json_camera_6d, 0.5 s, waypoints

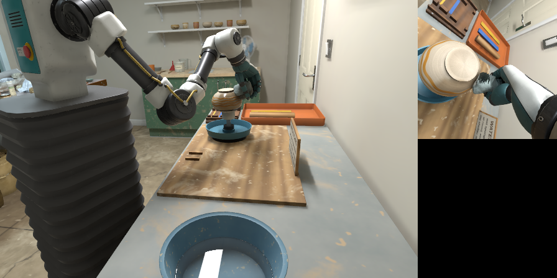R 151 -167 1018, 23 97 9, 48 -20 86, 0, tips 15 47 121, 22 59 125, 4 55 125, -13 51 122, -28 54 109. Base. Camera 412, -5 -93 -36
{"arm": {"position": [0.151, -0.167, 1.018], "rotation": [-0.847, 0.157, 0.508, 0.477, -0.198, 0.856], "gripper": 0.000, "thumb": [0.015, 0.047, 0.121], "index": [0.022, 0.059, 0.125], "middle": [0.004, 0.055, 0.125], "ring": [-0.013, 0.051, 0.122], "little": [-0.028, 0.054, 0.109]}, "base": [0.000, 0.000, 0.000]}

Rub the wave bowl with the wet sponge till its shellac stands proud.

{"arm": {"position": [0.161, -0.179, 1.053], "rotation": [-0.915, 0.225, 0.335, 0.290, -0.211, 0.934], "gripper": 0.000, "thumb": [0.019, 0.065, 0.111], "index": [0.020, 0.043, 0.119], "middle": [0.004, 0.048, 0.121], "ring": [-0.013, 0.051, 0.122], "little": [-0.028, 0.054, 0.109]}, "base": [0.000, 0.000, 0.000]}
